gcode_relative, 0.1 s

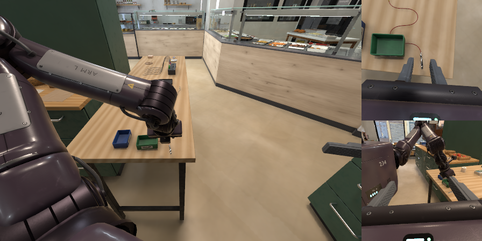R 352 -75 312, -38 92 -7, 92 38 11, 110. L 415 349 109, 44 35 -83, 65 -76 2, 33. Camera 122 53 501, 63 49 -61, 61 -79 0

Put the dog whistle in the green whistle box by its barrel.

T1 G91 G1 X0.6 Y0.3 Z-0.1
T2 G91 G1 X-0.3 Y-4.2 Z-10.2 A0.2 B0.7 C3.4 S32.7
